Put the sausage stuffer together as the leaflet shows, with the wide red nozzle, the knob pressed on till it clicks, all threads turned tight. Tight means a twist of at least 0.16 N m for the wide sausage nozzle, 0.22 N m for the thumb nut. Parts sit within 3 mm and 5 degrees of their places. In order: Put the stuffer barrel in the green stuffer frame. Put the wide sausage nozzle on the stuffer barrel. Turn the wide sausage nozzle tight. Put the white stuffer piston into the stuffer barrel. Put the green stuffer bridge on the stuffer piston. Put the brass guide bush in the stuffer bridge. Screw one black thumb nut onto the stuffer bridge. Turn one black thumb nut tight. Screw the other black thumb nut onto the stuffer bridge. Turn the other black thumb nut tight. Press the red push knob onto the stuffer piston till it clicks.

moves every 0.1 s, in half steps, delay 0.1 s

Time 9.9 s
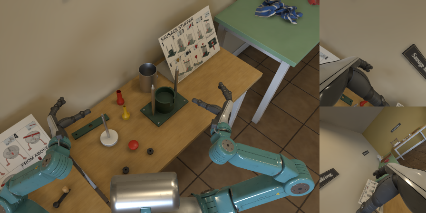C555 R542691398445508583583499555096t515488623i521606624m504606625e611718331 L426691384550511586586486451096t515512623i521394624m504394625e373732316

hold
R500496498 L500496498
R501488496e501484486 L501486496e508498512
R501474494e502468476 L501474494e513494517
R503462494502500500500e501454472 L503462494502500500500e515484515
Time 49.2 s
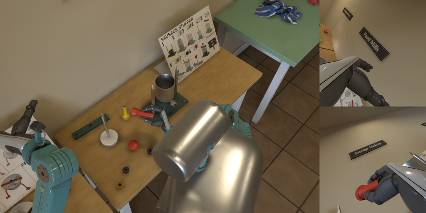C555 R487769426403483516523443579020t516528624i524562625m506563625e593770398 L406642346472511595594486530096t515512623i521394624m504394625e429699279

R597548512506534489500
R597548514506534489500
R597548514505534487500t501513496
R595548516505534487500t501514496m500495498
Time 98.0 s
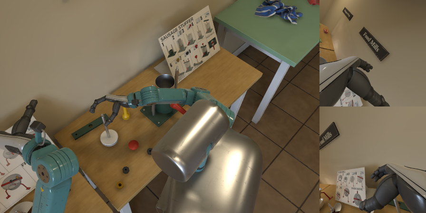C555 R440736402434547441430491571070t515504625i524589625m506589626e542757441 L406642346472511595594486530096t515512623i521394624m504394625e429699280

R517468487497524483500
R504468491497516485500
R493474495498508487500
R486492510500502492500
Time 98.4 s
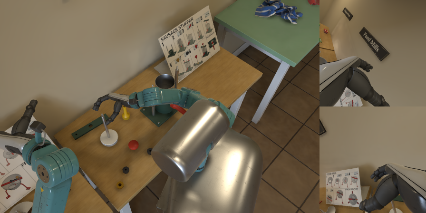C555 R441729401432553449439500580070t515504625i524589625m506589626e530755440 L406642345472511595594486530096t515512623i521394624m504394625e429699280

R485512528499496496500
R483532548498490498500
R481544559498488498500
R488554563498492500500
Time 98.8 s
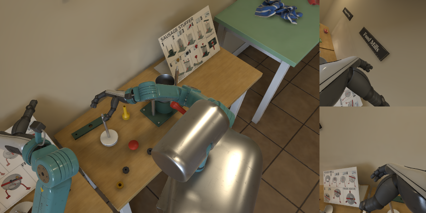C555 R438735409437554444435503576070t515504625i524589625m506589626e536754442 L406642346472511595594486530096t515512623i521394624m504394625e429699280

R503560560498498502500
R529566552497510506500e587516500
R551568544496520509500
R560562538498524510500
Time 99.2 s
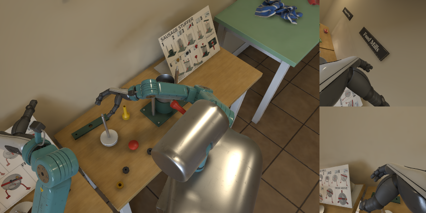C555 R442748420432551447439502579070t515504625i524589625m506589626e554757442 L406642346472511595594486530096t515512623i521394624m504394625e429699280

R557552533499522506500
R536544525499518504500
R515536519498512502500
R502522511500508500500
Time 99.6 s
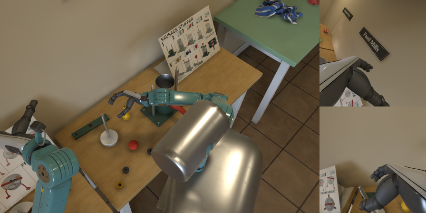C555 R450757426424547455450501586070t515504625i524589625m506589626e567762436 L406642345472511595594486530096t515512623i521394624m504394625e429699280

R499508504500504500500
hold
hold
R483506495t500502500i500497500m500497500
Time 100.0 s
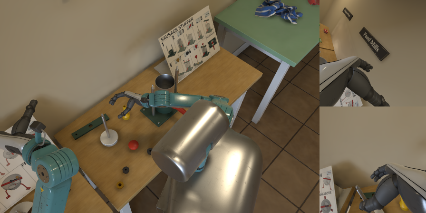C555 R450758427423547457451501587070t515504625i524589625m506589626e567763435 L406642346472511595594486530096t515512623i521394624m504394625e429699280

R467514492t500508500i500491500m500492500
R457520488t500512500i500487500m500488500
R458522486t500511500i500488500m500488500
R462522485t500510500i500488500m500487500
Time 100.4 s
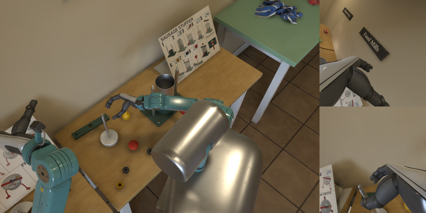C555 R442762424424547456451501587048t515514625i524577625m506578626e559767432 L406642346472511595594486530096t515512623i521394624m504394625e429699280

R468518484t500510500i500488500m500487500
R472516485t500510500i500488500m500487500
R478514488t500510500i500488500m500487500
R485508493t500511500i500495500m500494500
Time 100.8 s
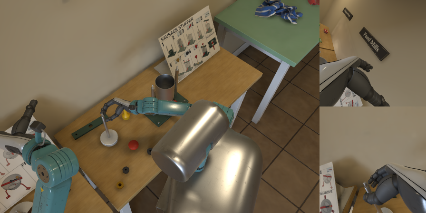C555 R436765421423547457451501587021t515526625i524562626m506561626e553770428 L406642346472511595594486530096t515512623i521394624m504394625e429699280

Rt500511500i500495500m500495500
Rt501506498i499497499m500496498
Rt502514494i498491497m499491495
Rt502518492i498490496m499489494
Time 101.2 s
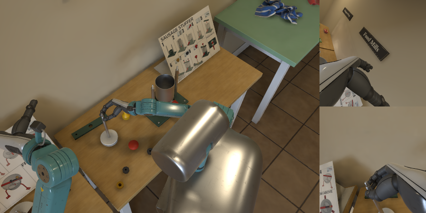C555 R436766421423548457451501587009t515534624i523558625m506557625e552770427 L406642346472511595594486530096t515512623i521394624m504394625e429699280

Rm499491495
Rt503521490i498489495m499489494
Rt503523490m499488494
Rt503525489i498486495m499486494
Rt504528488i498485494m500485493
Rm500485493
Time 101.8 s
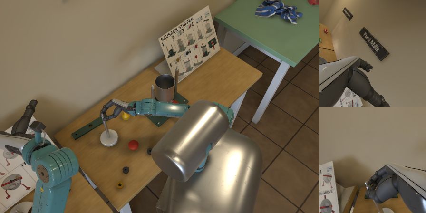C555 R436766421423547457451501587007t515535623i523557625m505556624e552770427 L406642346472511595594486530096t515512623i521394624m504394625e429699280

Rt504526489i498486494m499486493
Rt502523491i498488496m497488495
Rt502521492i498489496m499489495
Rt502519493i497490496m500490495
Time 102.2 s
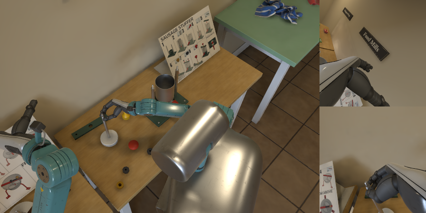C555 R436766421423548457451501587007t515534623i524556625m506556625e552770427 L406642346472511595594486530096t515512623i521394624m504394625e429699280

Rt502517494i498491496m500491496
Rt502516494m499492496
Rt502515495i499492497
R500496500t502514495i498493497
R502488500t502516495i498492497
R502478500e495490513
R502464500t503519493i498490496m500490496
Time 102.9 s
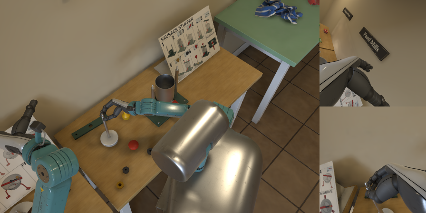C555 R436765421424548457451501587008t515533623i523556625m506555625e552770428 L406642346472511595594486530096t515512623i521394624m504394625e429699280

R504452503
R508442510
R512432512
R517428519t502518494i499490497m499491496
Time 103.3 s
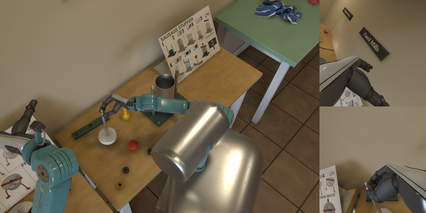C555 R437755422423548457451501587007t515533623i523556625m506555625e550766433 L406642346472511595594486530096t515512623i521394624m504394625e429699280

R522424526502502500500
R527424531t502516495i499491497e501458541
R532424536502502500500t502515496i498492497m500492497e508454542
R535426543502502500500t502514496i498493497m500493497e515452541
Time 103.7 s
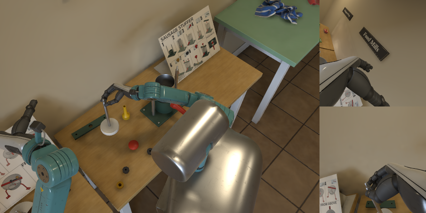C555 R442740428423548458452500588008t514533624i524555625m506555625e550758441 L406642346472511595594486530096t515512623i521394624m504394625e429699280

R536428545502502500500t502513496i499494497m500494497e519452538
R538432548502502500500t502511497i499495498m500495497
R539434552502502500500t502510497
R541436554
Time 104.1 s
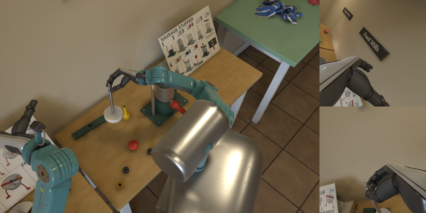C555 R449725438422549460454499589008t515532624i524556625m506555625e554748448 L406642346472511595594486530096t515512623i521394624m504394625e429699280

R543438555504500503500t502512497
R543440555
R545442555t502513496i499493498
R547444556502500502500
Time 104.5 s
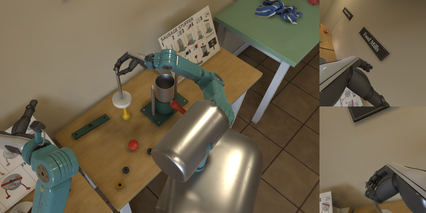C555 R458713449422548461454497589008t515532624i524556625m506555625e561740452 L406642346472511595594486530096t515512623i521394624m504394625e429699280

R551448554
R555450553t501511497i499494498
R558452551502498500500
R560456550t501510497m500496498
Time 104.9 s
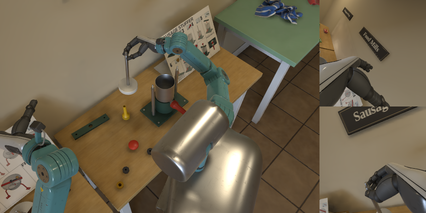C555 R469702460421548461453496588008t515532624i524556626m507555625e565737453 L406642346472511595594486530096t515512623i521394624m504394625e429699280

R565460547500498502500t501509497
R572466540i499495498
R575474534498498500500m499496499
R578482527498498498500t502511497
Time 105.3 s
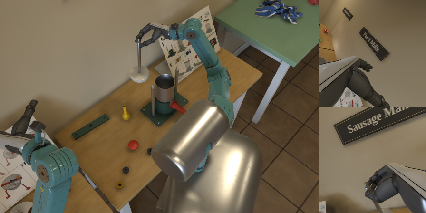C555 R483694469422547460452495588008t515532624i524555625m507555625e567737452 L406642346472511595594486530096t515512623i521394624m504394625e429699280

R578490519496498497500t502513496i498494498m499495498
R573504512496498497500
R566516506496498497500t502514496i499493497m500494497
R555528502496500497500
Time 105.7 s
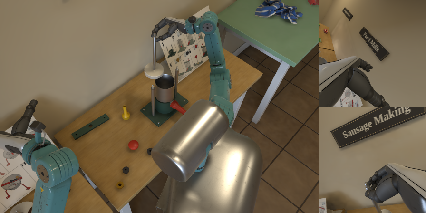C555 R499694473423547457451498587008t515532624i523556626m506555625e568740451 L406642346472511595594486530096t515512623i521394624m504394625e429699280

R541534499496500497500
R529540497
R517540497498500498500
R509536498t502513497e514526480
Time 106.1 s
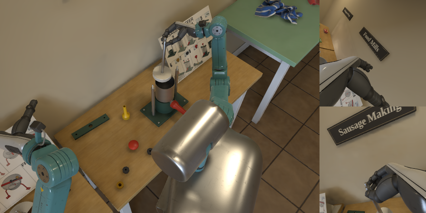C555 R507701473423547457451500587008t515532624i524555625m507555625e568747447 L406642346472511595594486530096t515512623i521394624m504394625e429699280

R504528499e521518484
R502518500e516510489
R500510500t502512496i498494498m499495498
R500504500t502510497m500496499
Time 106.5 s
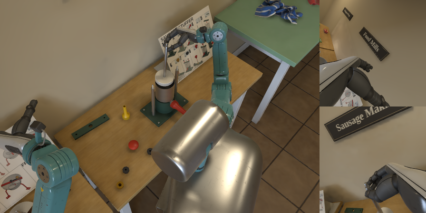C555 R508707473424548457451501587008t515532625i524555625m507555625e571750444 L406642346472511595594486530096t515512623i521394624m504394625e429699280

Ri498495499
Rt503509498
Rt502508498i499495498m499496498
Rt502507498m499497498
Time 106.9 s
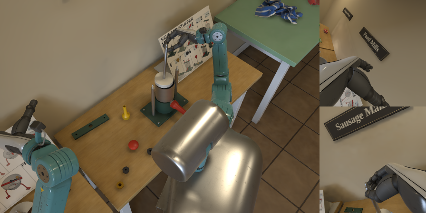C555 R508707473424548457451501587008t515532625i523556626m507555626e571750444 L406642346472511595594486530096t515512623i521394624m504394625e429699280

Rt502506499i500496499
Rm500498499
Rt502510497i499495498m500497499
R500500500t502508498i499496498
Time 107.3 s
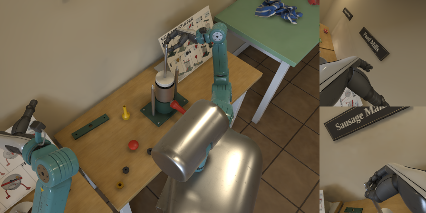C555 R508707473424548457451501587009t515531625i524555626m506555625e571750444 L406642346472511595594486530096t515512623i521394624m504394625e429699280

Rt502506498m500498499
R500500502
R500500502t502508498
R500502502t502511497m500497499
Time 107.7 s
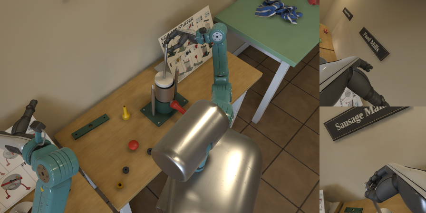C555 R508708473424548457451501587009t515531625i524555625m506554625e571750444 L406642346472511595594486530096t515512623i521394624m504394625e429699280

R500504502t503513497i499495499m500496499
R500506502i499495498
R502508500t503511497i499494498
R502508500t502508498m499496498
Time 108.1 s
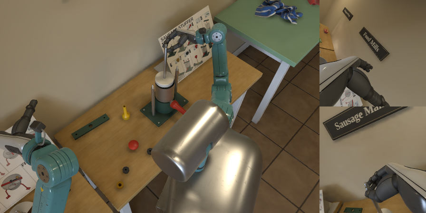C555 R508709473424548457451501587008t515532625i524556626m507555626e571751443 L406642346472511595594486530096t515512623i521394624m504394625e429699280

R500508500t502506498i499495498m499497498
R500508500t502505499m500498499
R500510498i499496498
R500510498t502509498m500498499
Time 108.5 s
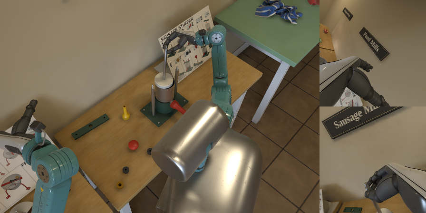C555 R508711474423547457451501587009t515531625i524555625m506554625e571753442 L406642346472511595594486530096t515512623i521394624m504394625e429699280

R500512500
R500498500
Rt500508498i499495499
hold
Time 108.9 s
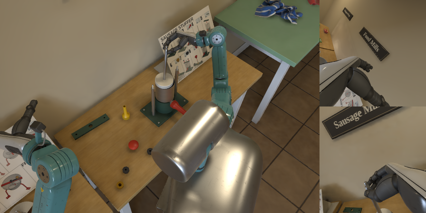C555 R508711474424548457451501587009t516532625i524556625m506555625e571753442 L406642346472511595594486530096t515512623i521394624m504394625e429699280

hold
hold
hold
R498494500t500507498
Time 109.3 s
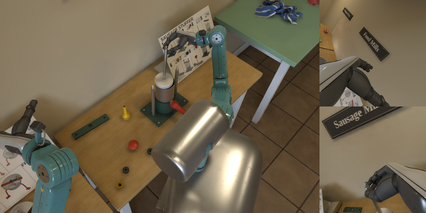C555 R508711473424548457451501587008t516532625i524556626m506555626e571753442 L406642346472511595594486530096t515512623i521394624m504394625e429699280

R498492500t500506498
R500490500
R502490500
Rt502508498
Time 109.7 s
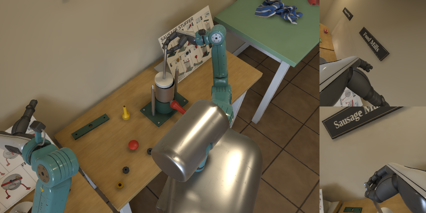C555 R508710473424548456451501587009t515531624i524555626m506555626e571752443 L406642346472511595594486530096t515512623i521394624m504394625e429699280

Rt502509498
Rt502510497i499495498m500497499
hold
Rt502508498
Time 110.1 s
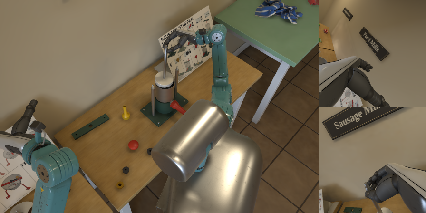C555 R508709474424548457451501587008t515532624i524556626m506555626e571752443 L406642346472511595594486530096t515512623i521394624m504394625e429699280

hold
Rt502510498
hold
Rt502509498
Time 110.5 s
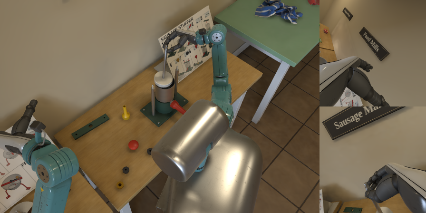C555 R508710474424548457451501587008t515532625i524555626m506555626e571752443 L406642346472511595594486530096t515512623i521394624m504394625e429699280

R502498498t502508498
Rt502507498
R504498499t502506498i499496498m500498499
R504498499
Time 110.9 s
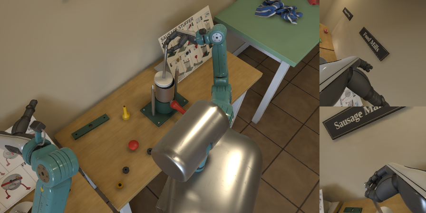C555 R508709473424548457451501587009t515532625i524555625m506555626e571752443 L406642346472511595594486530096t515512623i521394624m504394625e429699280

R505498497i499496499
R505498497t502510498i499495499m500497499
R504500499t502512497i498494498m500496499
R504502501
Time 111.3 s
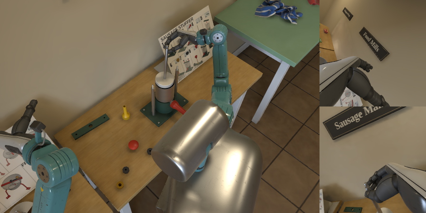C555 R509709473424548457451501587008t515532625i524556626m507555626e571752443 L406642346472511595594486530096t515512623i521394624m504394625e429699280

R502504500t502509498m499497499
R500506500t502507498i499495498
R500506498t502506498
R500508498i500496499m500498499
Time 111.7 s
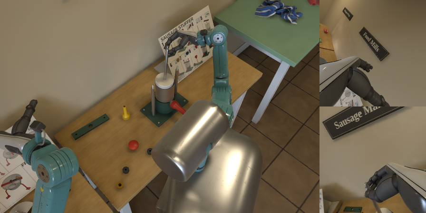C555 R509711473423548457451501587008t515532625i523556626m506555626e571753442 L406642346472511595594486530096t515512623i521394624m504394625e429699280

R500510500
R500498500t501509498i499495498m500497499
Ri498494498
hold
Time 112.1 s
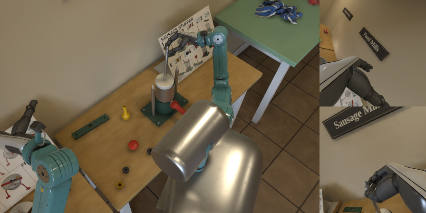C555 R509711473423548457451501587008t516532624i524556626m506555626e571753442 L406642346472511595594486530096t515512623i521394624m504394625e429699280

hold
hold
hold
R500494500t501507498
R500490500t501506499i499495498m500498499
